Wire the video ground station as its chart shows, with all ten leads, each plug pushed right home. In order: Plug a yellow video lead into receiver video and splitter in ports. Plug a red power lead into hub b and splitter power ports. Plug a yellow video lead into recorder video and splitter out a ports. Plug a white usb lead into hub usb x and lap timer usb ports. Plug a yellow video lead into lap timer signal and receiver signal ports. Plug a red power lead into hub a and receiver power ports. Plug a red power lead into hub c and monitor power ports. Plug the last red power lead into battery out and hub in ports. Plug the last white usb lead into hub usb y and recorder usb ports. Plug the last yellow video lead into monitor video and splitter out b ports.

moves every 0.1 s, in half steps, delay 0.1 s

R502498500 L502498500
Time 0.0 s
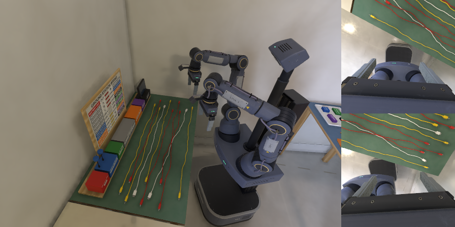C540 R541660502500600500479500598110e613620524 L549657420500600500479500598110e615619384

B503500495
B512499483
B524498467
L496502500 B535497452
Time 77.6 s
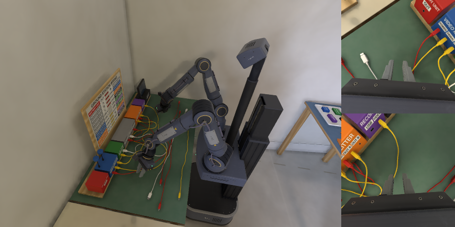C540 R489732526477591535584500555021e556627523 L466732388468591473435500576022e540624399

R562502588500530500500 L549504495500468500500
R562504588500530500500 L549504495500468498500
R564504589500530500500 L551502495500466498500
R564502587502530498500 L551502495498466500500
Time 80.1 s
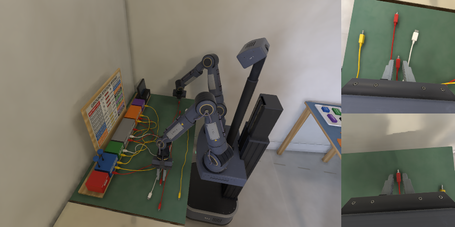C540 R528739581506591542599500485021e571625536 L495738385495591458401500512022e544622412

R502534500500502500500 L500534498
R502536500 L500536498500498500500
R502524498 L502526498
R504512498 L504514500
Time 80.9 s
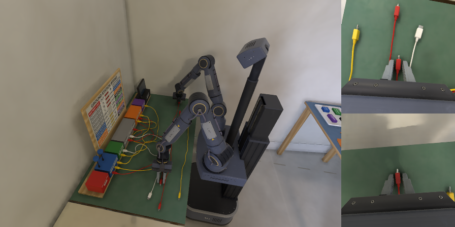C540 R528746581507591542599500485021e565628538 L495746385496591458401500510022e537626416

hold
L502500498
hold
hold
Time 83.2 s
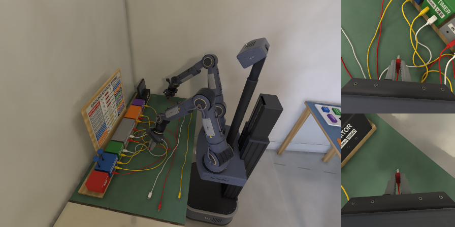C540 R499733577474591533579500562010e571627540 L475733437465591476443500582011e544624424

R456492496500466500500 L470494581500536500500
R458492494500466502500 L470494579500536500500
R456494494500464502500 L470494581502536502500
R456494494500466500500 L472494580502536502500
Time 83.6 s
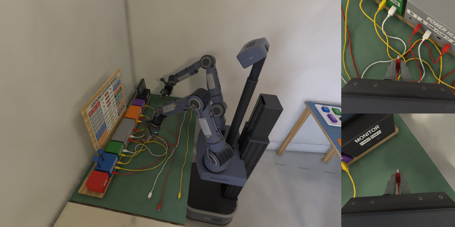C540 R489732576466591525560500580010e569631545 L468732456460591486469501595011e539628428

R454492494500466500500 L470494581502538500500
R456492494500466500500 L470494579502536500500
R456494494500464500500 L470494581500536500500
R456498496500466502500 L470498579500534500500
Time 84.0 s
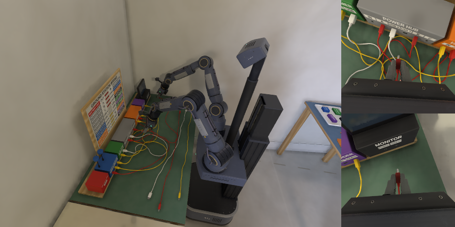C540 R479731575461591515537500593010e566635550 L461731474458591498496500600011e533632431

R456514498502476502500 L466514559502526500500
R454528500502484500500 L462528542502518502500
R464530500500492500500 L468530523502510502500
R480524502 L479524508
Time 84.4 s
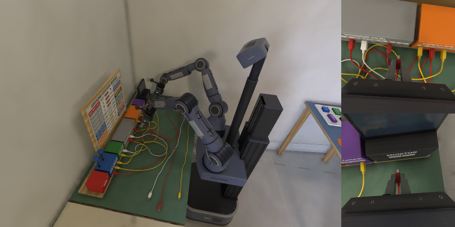C540 R468734575458591508519500598010e560643556 L453734488459591506516500599011e525641435

R492510499 L490512499
hold
hold
hold
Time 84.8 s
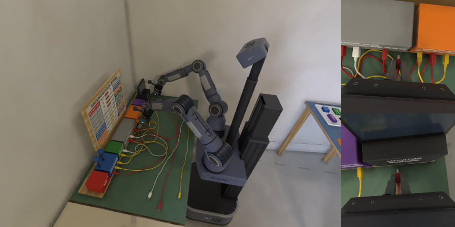C540 R465738575458591507518501598010e557646557 L450737489458591508518500598011e522644437

hold
hold
L500498496
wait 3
R494498499 L496498500
R488498499 L490498501
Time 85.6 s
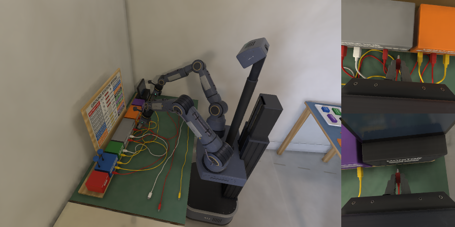C540 R465738575458591507518501598010e557646557 L450737489458591507518500598011e522644436

R486498499 L486500501
R486498501 L486500501
R486498501 L486498501
R486498501 L486498501
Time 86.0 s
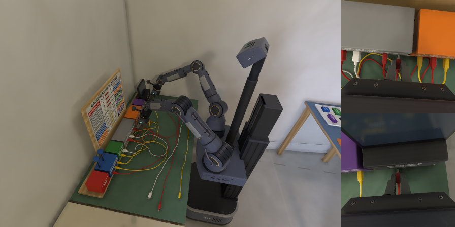C540 R462738576458591507518501598010e555648557 L447738489458591507518500598011e520646437

R484498502 L484498500
R482498502 L482498500
R480498502502500502500 L480498502
R480498504 L478498502
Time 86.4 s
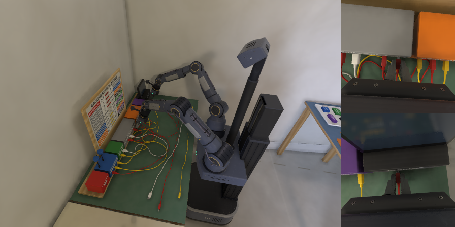C540 R460738576460591507518501598010e553649557 L445738490460591507518500598011e519648437

R480498504 L478498502
hold
hold
R492498499 L492498499
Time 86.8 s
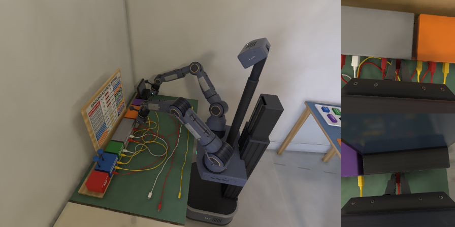C540 R459738576460591507517501598010e552650557 L444738490460591507518500598011e518649437

R498498500 L498498498
R500498498 L502498498
R502498498502500502511 L502498496500500502511
L502496496
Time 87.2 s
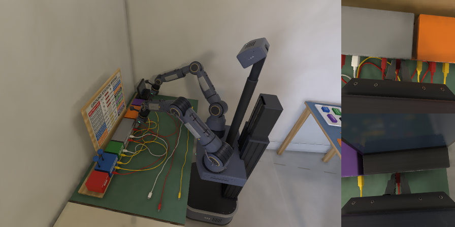C540 R459738576459591507517500598010e552649557 L444738490459591507518500598011e518648437

hold
hold
hold
hold
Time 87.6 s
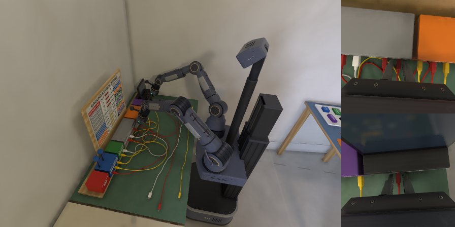C540 R459738576458591507517500598021e553649557 L444737490458591507518500598022e519647437

R504494498 L504496498e495502493
R508478497 L509476495
R515462493500502500500e520484498 L515456485500496500500
R529458489500512500500 L526456458502488500500
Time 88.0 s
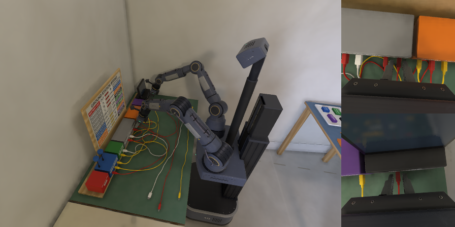C540 R460735576458591507518500598021e554648556 L445734489458591507517500599022e519646435

R542464484500520500500 L533472425500478500500
R546478478500526500500 L535486405500472500500
R548496479500530500500 L536498401500470500500
R548502479500532500500 L534504397500468498500
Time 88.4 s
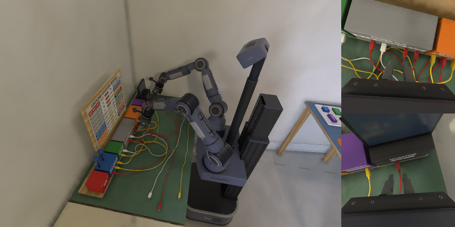C540 R469729572460591514534500594021e560639552 L452729473457590500500500600022e527636429

R549502477500532500500 L534504397500468498500
R550502477500532500500 L534502397500470500500
R550502477500532500500 L534502399498470500500
R550502477500532500500 L534504397498468500500
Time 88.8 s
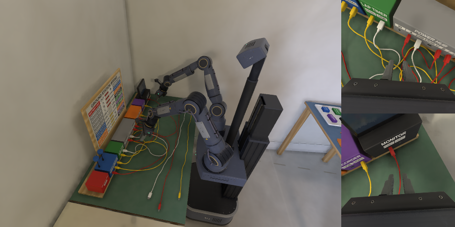C540 R480730568464590524556500583021e564632544 L460730450459591491477499597022e534629422

R548502479500532500500 L534504397498468500500
R550504477500532500500 L536502397500468500500
R550502477500532498500 L536502401500470500500
R550502477500532498500 L536504397500468500500
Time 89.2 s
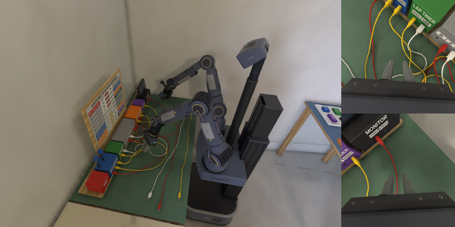C540 R491731563471590531574500567021e567627537 L467731428462591481454499589022e540624415

R550504477500532500500 L536504397500468500500
R550504477500532500500 L536502399500468498500
R550502477500532500500 L536502399498468498500
R550502477500532500500 L536504397498468500500
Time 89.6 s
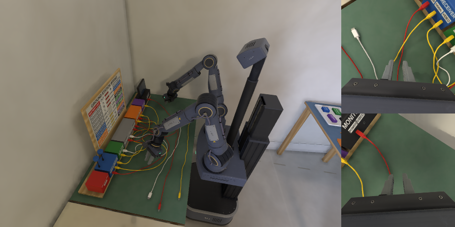C540 R501732558480590538588500548021e569624533 L475732406468591473434500575022e545621408

R552504477498532500500 L538504399500470500500
R553504475500532500500 L538502399500470500500
R551502475500532500500 L536502399498468500500
R550504477500532500500 L536504401498468500500
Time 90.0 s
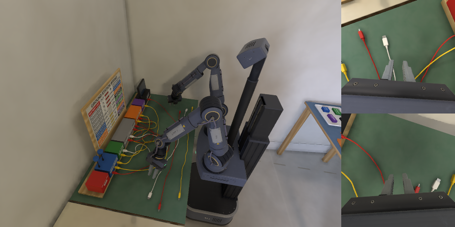C540 R513733553489590541597500525021e573623530 L483733383476591466418500558022e548620401

R550504477500532498500 L538504401500470500500
R550504477500530498500 L538502399500470500500
R549506477498530500500 L536504403498470500500
R538512482498528500500 L532510417498470500500
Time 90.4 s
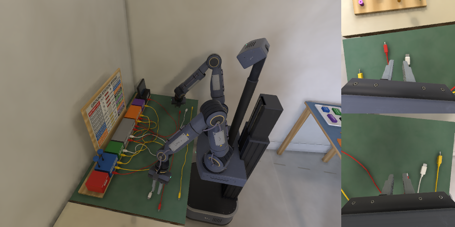C540 R524734548499590543600500501021e575622528 L491734361484591461407500537022e549620394

R525518488500522500500 L524514440500474500500
R515520495500514500500 L514518463500480500500
R508518497500510500500 L508520483500486500500
R504510498500506500500 L505512494
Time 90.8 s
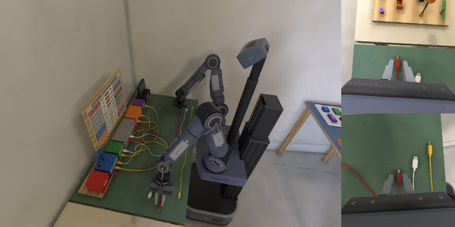C540 R528738546506591542599500486021e572622527 L495738350492591459402500520022e545622393

hold
hold
L502500502
R502502500 L502502502
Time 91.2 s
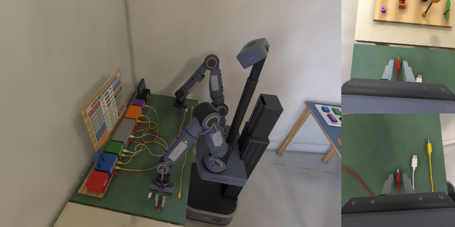C540 R528739545506591542599500485021e571622527 L495739349492591459402500518022e543623393

R502518502500502500500e481508506 L500516500500498500500
R502532502500504500500 L500532500
R500534502 L500534500
R502526500 L502526500
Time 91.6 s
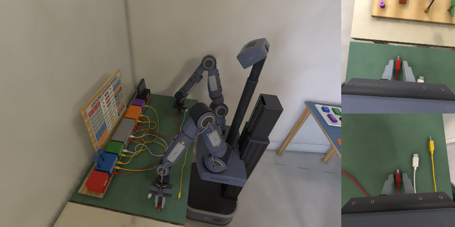C540 R528743546507591542599500483021e567624528 L495744350493591459402500517022e538625395

R504514500 L504514500
hold
hold
R502500500500500500478 L502500500500500500478
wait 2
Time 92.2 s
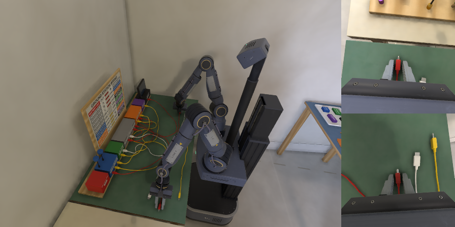C540 R528746546507591542599500483021e563625527 L495746349493591459402500518022e535627396

hold
hold
hold
hold
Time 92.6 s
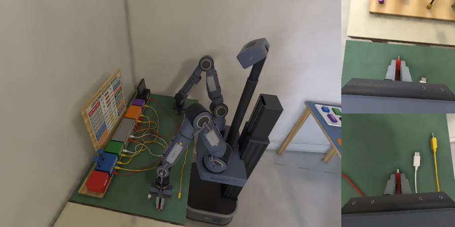C540 R529746546507591542599500483011e563625527 L495746350493591459402500518011e535627397

hold
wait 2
R499478494500494500500 L501478506500506500500e527486489
R493456485500488500500 L499456512500512500500e554474481
R481446466500478500500 L490448515500522502500e558474478
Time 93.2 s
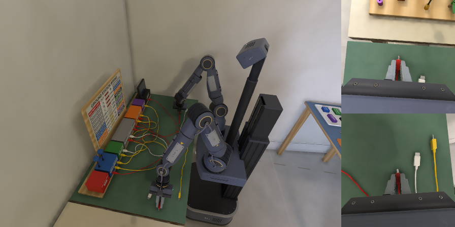C540 R528743545506591542599500486010e565624527 L495743350491591459402500521011e537625395

R461454446500470500500 L476454518500530500500e549482477
R446472432500468500500 L462470518500532500500e524494482
R439488426500466500500 L454486516500534500500
R434494419500464500500 L448494515500536500500
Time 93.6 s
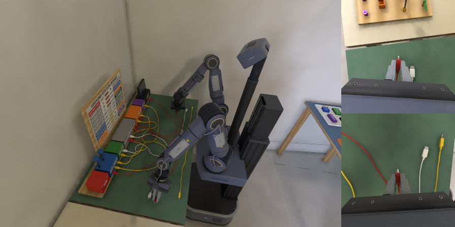C540 R519735533497591542600500508010e570622525 L488735354483591462409500542011e547621391

R434494419500464502500 L450494515500534502500
R436494419500466502500 L450494515500534502500
R436494419498466500500 L450494517500536500500
R434496419498464500500 L450494515500536500500
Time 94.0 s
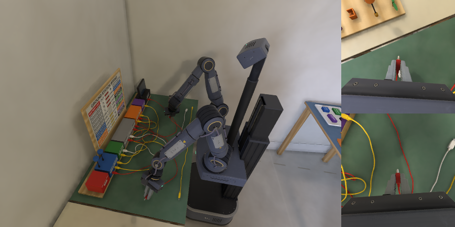C540 R504734515486590540594500535011e561624519 L477734358473591468424500564011e545623389

R436496419500464502500 L452492515500536502500
R438494420500464502500 L454492518500534502500
R437494422500466500500 L454494518500534500500
R436494419498466500500 L452494517500534500500
